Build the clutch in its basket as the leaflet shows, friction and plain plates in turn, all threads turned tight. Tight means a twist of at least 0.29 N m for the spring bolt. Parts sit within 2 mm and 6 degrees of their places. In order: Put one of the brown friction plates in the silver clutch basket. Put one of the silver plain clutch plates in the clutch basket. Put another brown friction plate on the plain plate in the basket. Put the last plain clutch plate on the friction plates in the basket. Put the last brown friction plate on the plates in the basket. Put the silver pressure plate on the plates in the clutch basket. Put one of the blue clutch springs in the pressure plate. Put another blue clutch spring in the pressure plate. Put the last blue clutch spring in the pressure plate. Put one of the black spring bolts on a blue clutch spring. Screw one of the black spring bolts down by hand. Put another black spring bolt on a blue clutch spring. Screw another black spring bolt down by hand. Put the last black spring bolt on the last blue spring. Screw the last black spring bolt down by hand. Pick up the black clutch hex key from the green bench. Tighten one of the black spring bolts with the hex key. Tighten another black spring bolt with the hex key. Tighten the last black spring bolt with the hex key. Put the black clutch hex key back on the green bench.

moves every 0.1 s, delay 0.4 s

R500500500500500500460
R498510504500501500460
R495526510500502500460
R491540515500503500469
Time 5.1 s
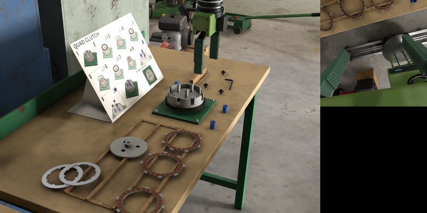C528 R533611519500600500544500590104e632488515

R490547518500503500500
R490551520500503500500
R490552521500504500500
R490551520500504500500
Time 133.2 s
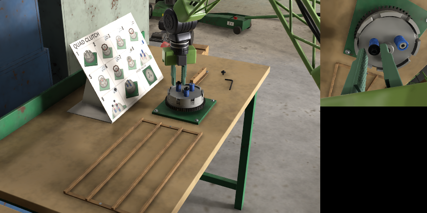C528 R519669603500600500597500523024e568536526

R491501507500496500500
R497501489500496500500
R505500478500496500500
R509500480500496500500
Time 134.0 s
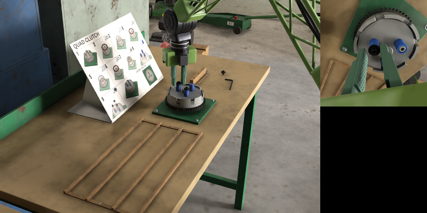C528 R519669603500600500594500535024e569536526

R491500505500496500500
R498500489500496500500
R507500478500496500500
R511500481500496500500
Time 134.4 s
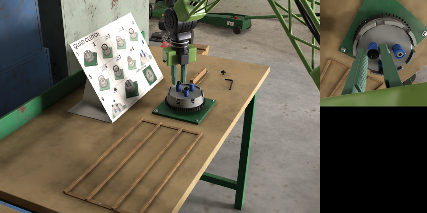C528 R518669609500600500592500540024e568538528

R510500494500496500500
R501500511500496500500
R491500521500496500500
R487501517500496500500
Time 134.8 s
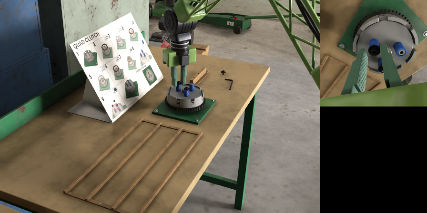C528 R520669604500600500589500547024e569536526

R490501503500496500500
R500500488500496500500
R510500479500496500500
R513500483500496501500
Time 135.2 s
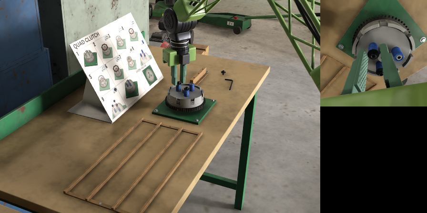C528 R517669609500600500585500552024e568540529

R510500496500496500500
R500500511499496500500
R489500520499496500500
R485501515500496500500
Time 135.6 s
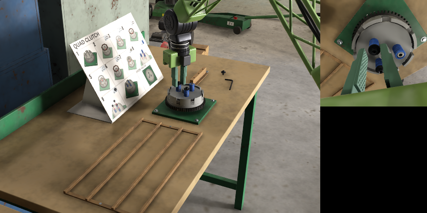C528 R520669604500600501582500557024e569536526

R489501503501496500500
R501499489501496500500
R513500481500496500500
R516500484499496500500
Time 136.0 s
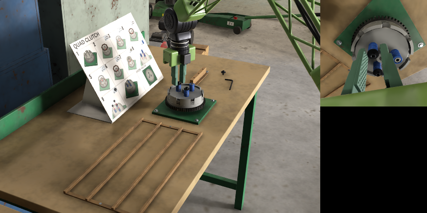C528 R517670609500600500578500562024e567540529

R511500497499496500500
R498500511500496500500
R487500518500496500500
R488500511
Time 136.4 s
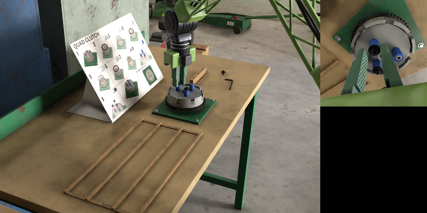C528 R520669604500600500574500567024e569536526

R500501497
R505500492
R502500496
hold
